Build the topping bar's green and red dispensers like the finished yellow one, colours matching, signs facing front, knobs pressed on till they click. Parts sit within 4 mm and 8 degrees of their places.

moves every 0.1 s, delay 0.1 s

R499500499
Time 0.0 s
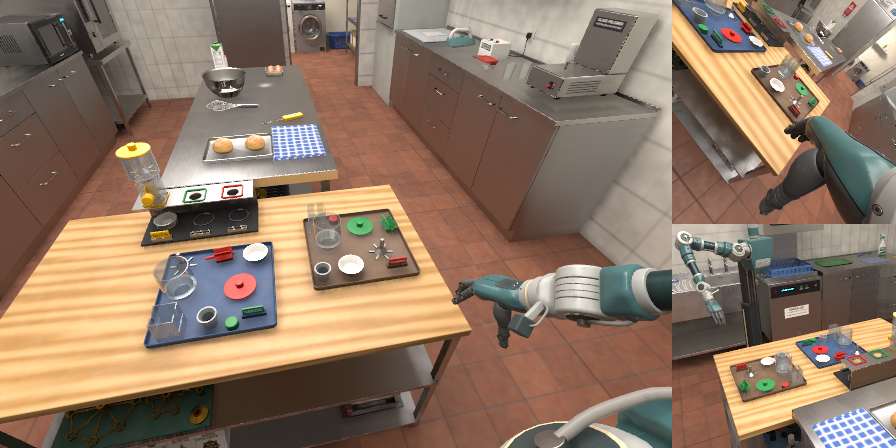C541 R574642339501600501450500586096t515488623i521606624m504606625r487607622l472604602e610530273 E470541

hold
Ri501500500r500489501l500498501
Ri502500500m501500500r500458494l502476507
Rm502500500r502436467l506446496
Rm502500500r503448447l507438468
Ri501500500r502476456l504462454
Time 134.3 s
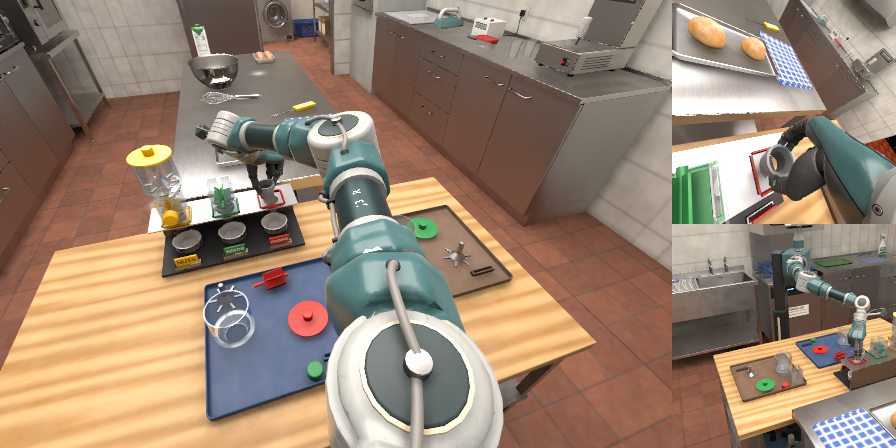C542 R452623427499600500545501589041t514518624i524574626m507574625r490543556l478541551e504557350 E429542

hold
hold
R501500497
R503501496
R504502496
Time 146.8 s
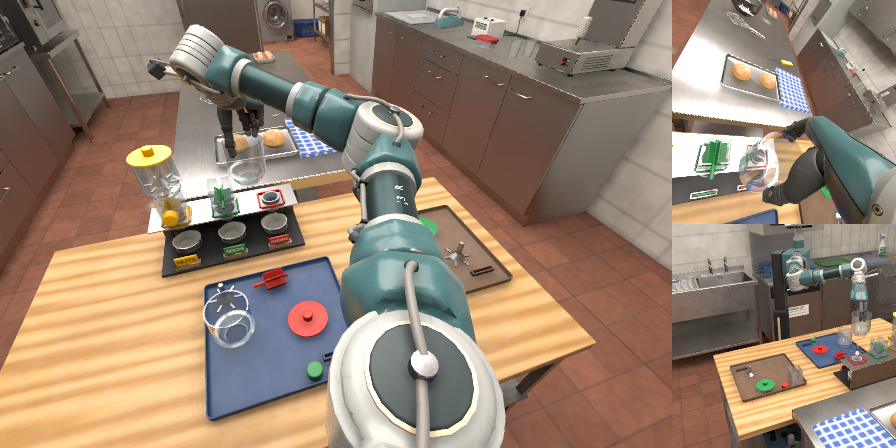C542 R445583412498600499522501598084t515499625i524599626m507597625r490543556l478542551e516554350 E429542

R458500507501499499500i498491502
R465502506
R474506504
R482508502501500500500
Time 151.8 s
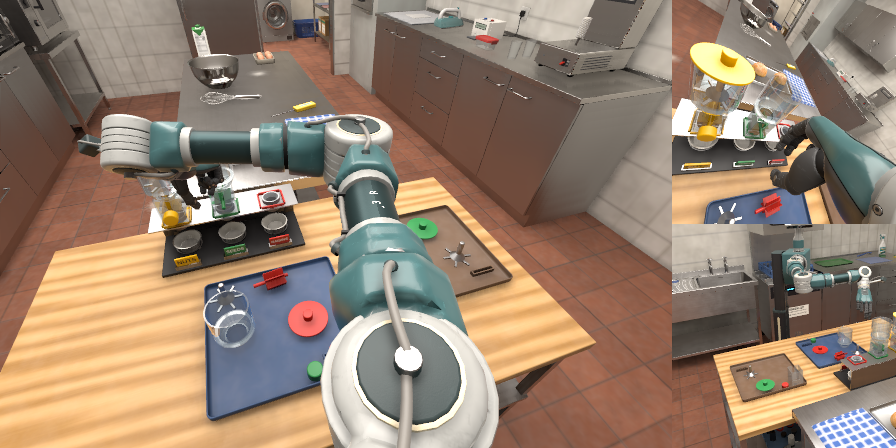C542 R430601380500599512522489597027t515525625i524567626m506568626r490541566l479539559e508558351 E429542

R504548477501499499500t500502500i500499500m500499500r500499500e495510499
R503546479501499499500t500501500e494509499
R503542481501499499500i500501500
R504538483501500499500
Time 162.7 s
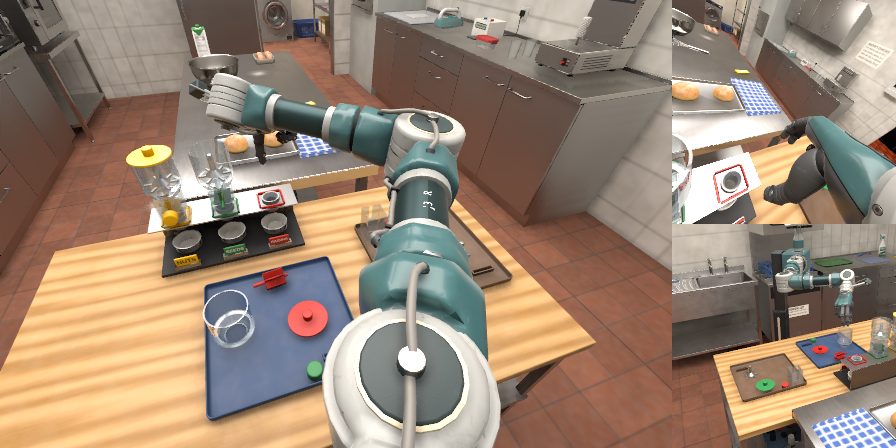C542 R467590417494595529552478582076t515501625i524593625m506592625r490540566l479540559e533556348 E429542

R544536500503514506500
R545535500503514507500
R545534500502514507500e523499491
R547533501502514507500e521501491
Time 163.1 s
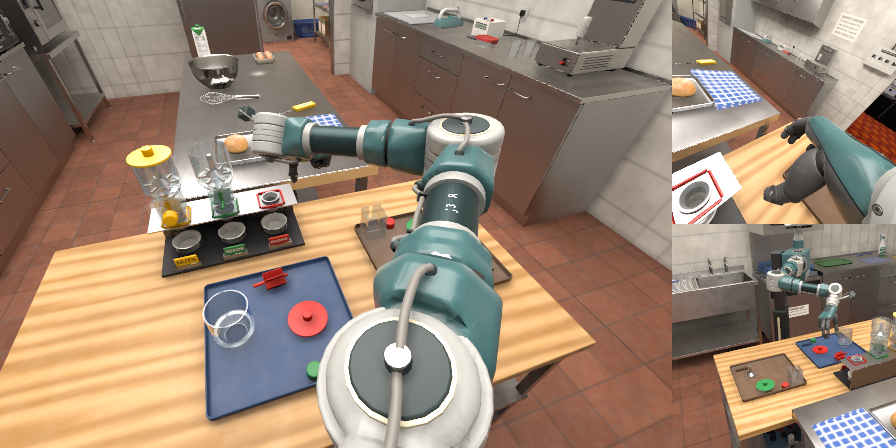C542 R485605418492593535570480569076t515501625i524593625m506592625r490540566l479539559e545554344 E429542

R547532503502514507500i500499500
R548531503501514508500
R547530503501514508500
R545527503501514507500
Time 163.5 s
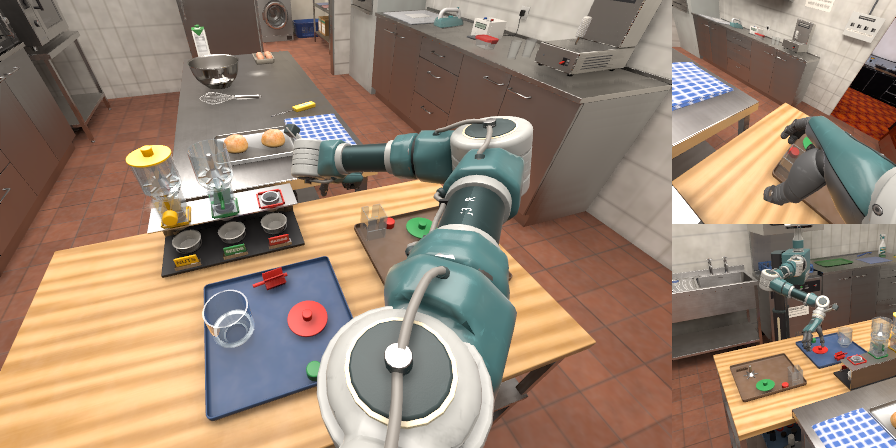C542 R504619419489591539584487553076t515501625i524592625m506592625r490540566l479539559e552554340 E429542

R541525503500513506500
R535522503500511506500e506504497
R529520502500509505500e502504499
R522518501500508504500e498504502
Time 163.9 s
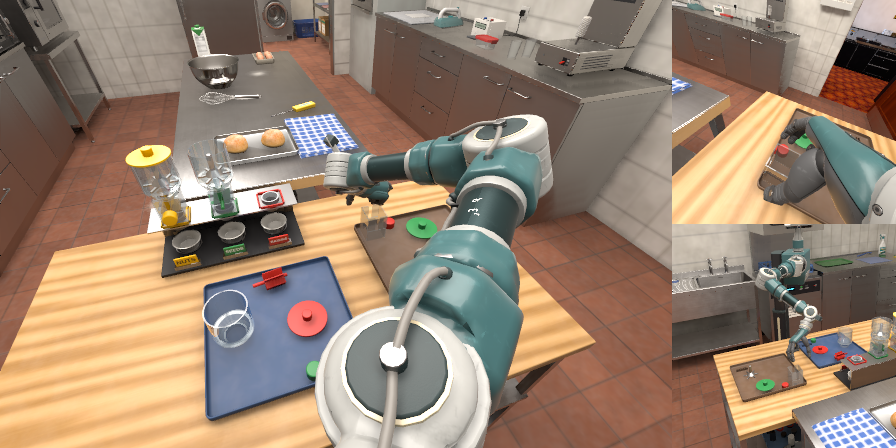C542 R522630421488590542593495536076t515501625i524592625m506592625r490540566l479539559e556553337 E429542

R516516500500506503500
R507509500500503502500
hold
hold
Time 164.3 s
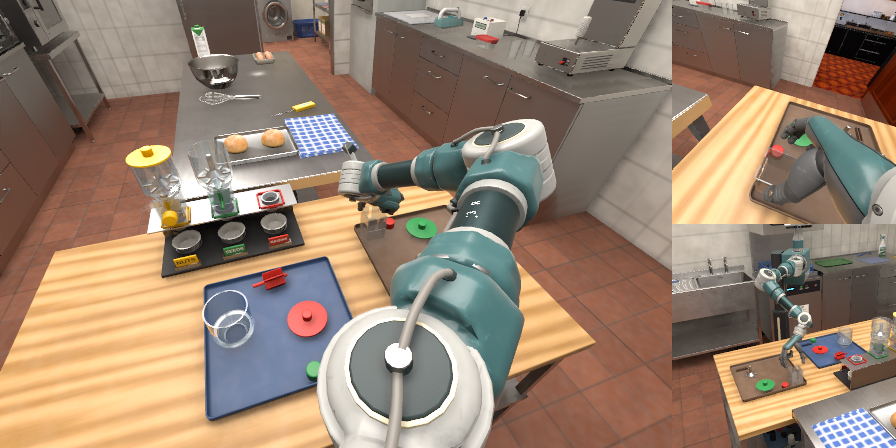C542 R529637422487589543596500528076t515501625i524592625m506592625r490540566l479539559e556554337 E429542

hold
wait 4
R499505499
R499512499
R499517499
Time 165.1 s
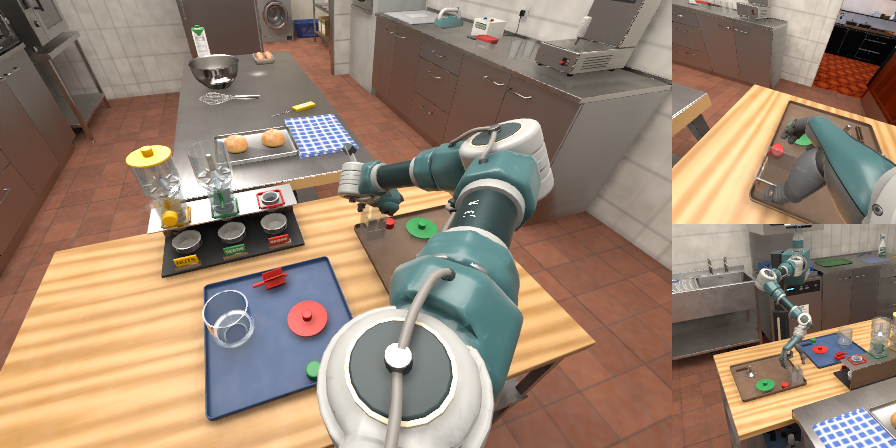C542 R528639422487589543596500528076t515501625i524592625m506592625r490540566l479539559e556554338 E429542

R499517498
R500515498
R500512498i500496500m500497500
R500507498t500503499i500493500m500495500
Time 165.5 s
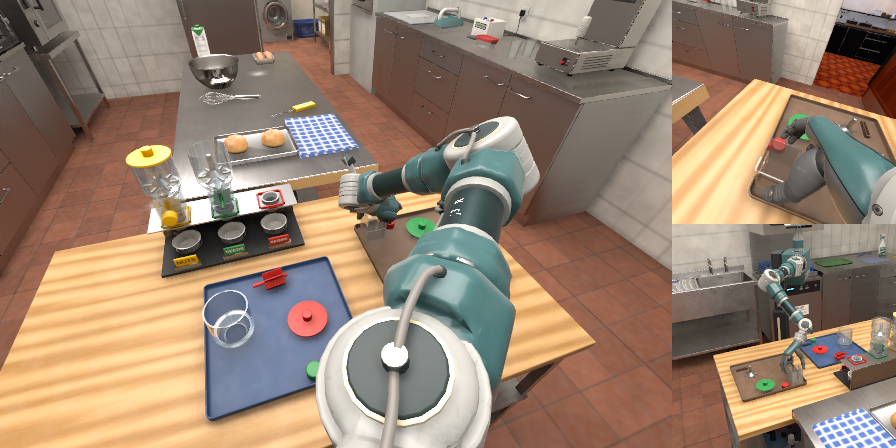C542 R528646422487589543596500528076t515501625i524592625m506592625r490540566l479539559e552555340 E429542

R500503499m500495500
Rt500504499i500494500m500495500
Rt500506500i500494500m500495500
R500499498t500507500i500494500m500495500
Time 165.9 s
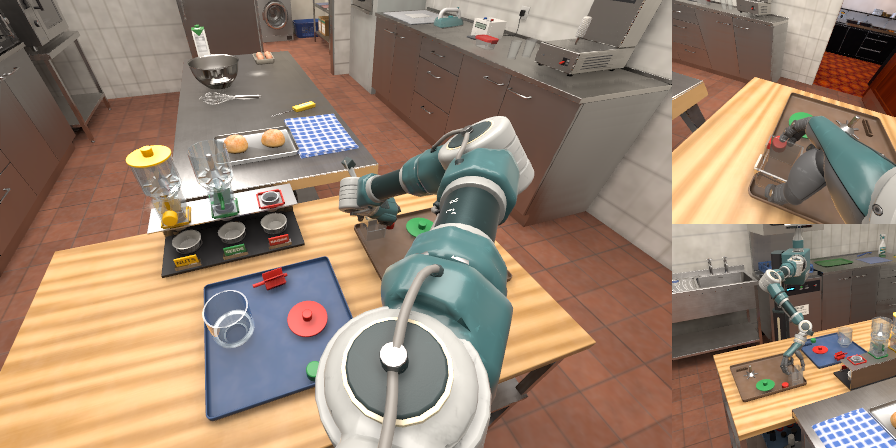C542 R528647422487589543596500529065t515505624i524584625m506586625r490540566l479539559e550555341 E429542

Rt500506500i500494500m500495500
Rt500501500i499500500m500495500
R500500499m500495500
Rt501506500i499498500m500499500
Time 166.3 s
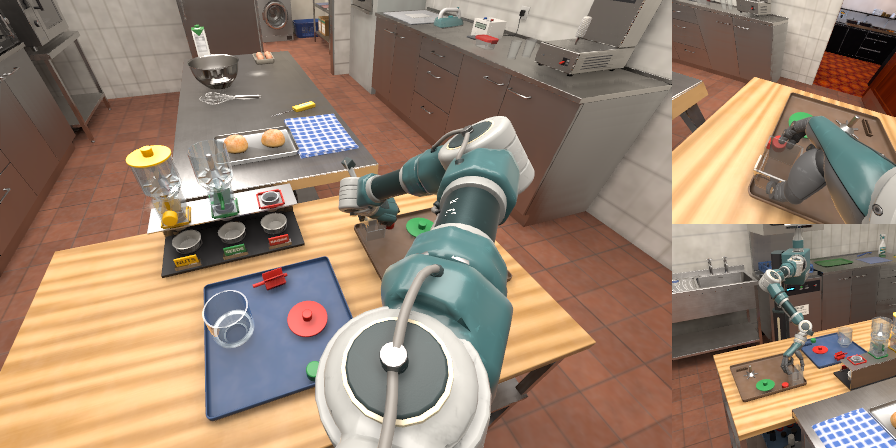C542 R528647422487589543596500528058t515508624i524581625m506581625r490540566l479539559e550555341 E429542

Rt501515500i500493500m500496500r500500498l500500498
Rt501523498i500489499m500493498r500500497l501500497
Rt501524497i499489499m500490498
Rt501524497i499487499m500489498r500500497l501501497
Rt501523497r500500497
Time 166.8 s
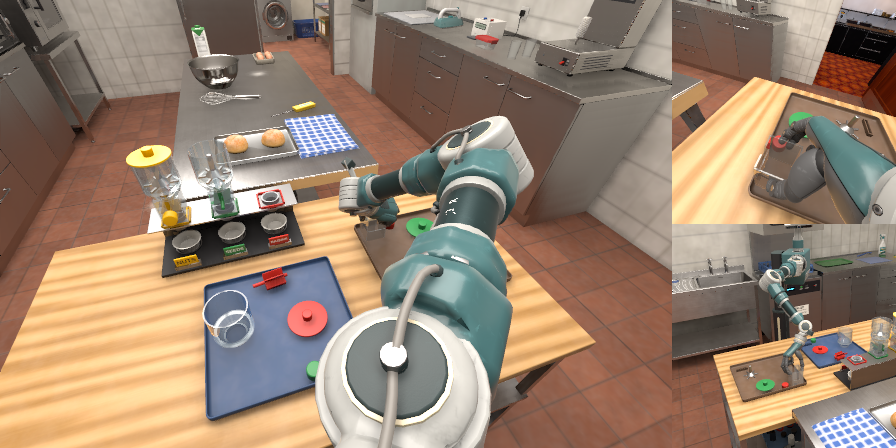C542 R528647422487589543596500528055t515511624i524580625m507581625r490540563l479539557e550555341 E429542

R500498498l500500498
R500491499r500500497l500500498
R498482499
R490476499i499488498r500501497l500501498
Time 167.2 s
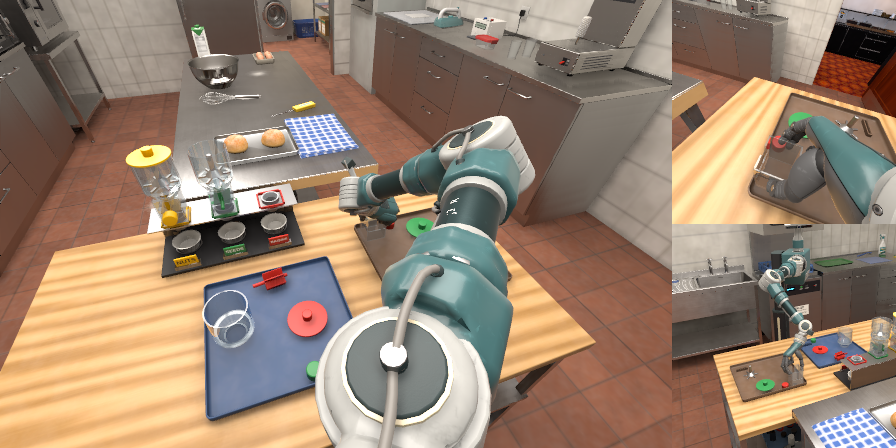C542 R528646422487589543596500528055t515511624i524580626m507580625r490540560l479540554e551555340 E429542

R479474499
R467473500
R458473500r499501498l500501499
R453473501
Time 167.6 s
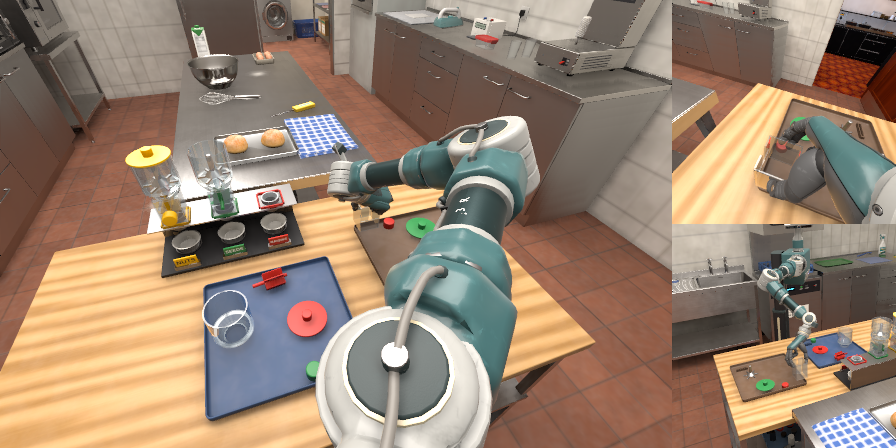C542 R520636422487589543596500528055t515510624i524580625m507580625r490541558l479540552e552554340 E429542

R452472502501500500500
R453470503
R455469504t502524497r500501499l500501499
R456467505501499500500
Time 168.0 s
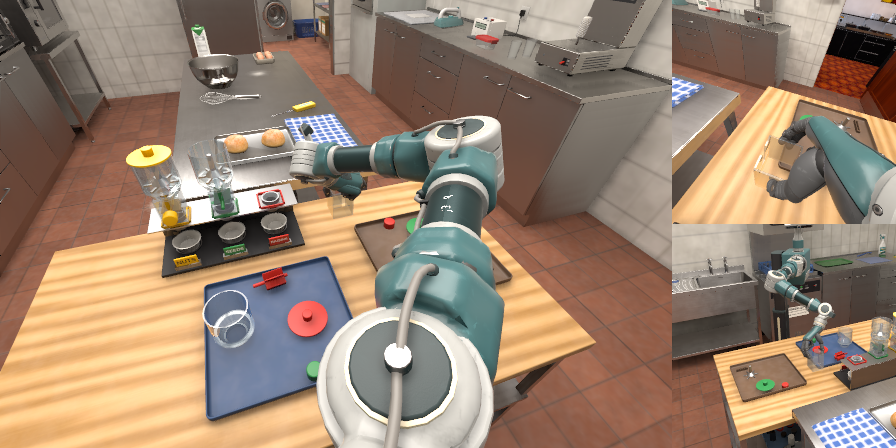C542 R501624423487589544596500528055t515510624i524580625m507580625r490542556l478541551e543556344 E429542

R457468507
R454475505
R450484502500499500500
R451493499e457500508
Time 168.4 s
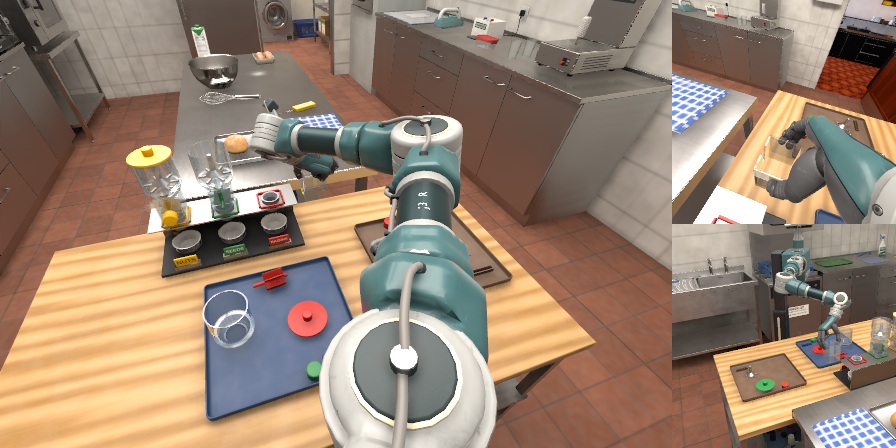C542 R483612426487589544596500529055t515510624i524580625m507580625r490543556l478542551e530557349 E429542

R455497498501499500500e460498505
R461499498
R467501497501499501500
R475505497
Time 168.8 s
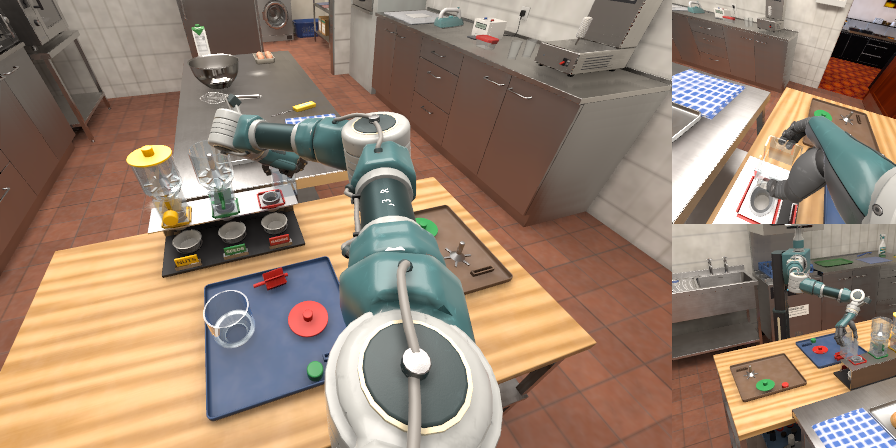C542 R464611426487589544595499530055t515510624i524580625m507580625r490543556l478542551e513557351 E429542

R482507498
R491505498t503524496
R497501498
hold
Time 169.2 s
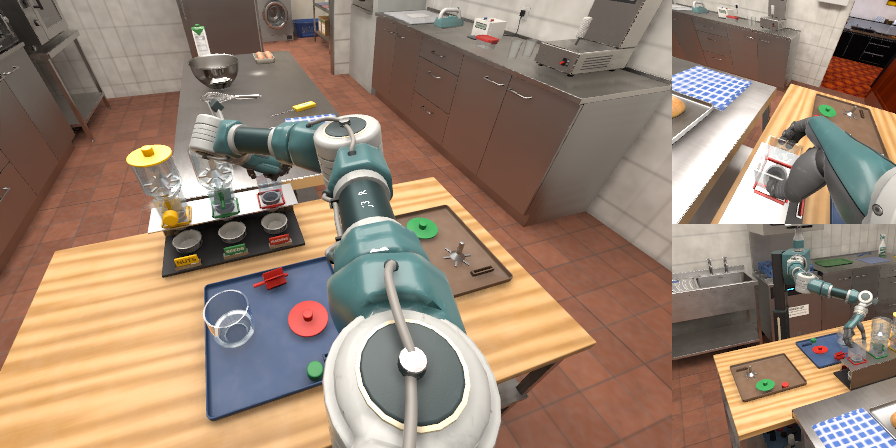C542 R455613426486589544595500531055t515510624i524580625m507580625r490543556l478542551e506558350 E429542

hold
R501499498
hold
R502499498
hold
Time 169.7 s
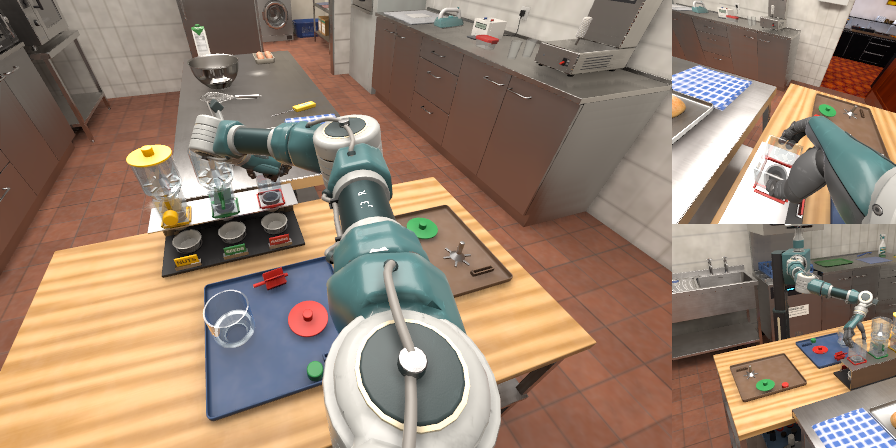C542 R455613426486589544595500531055t516511624i524580625m507580625r490543556l478542551e505558350 E429542

hold
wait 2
R500500497
R499501497
R499503497
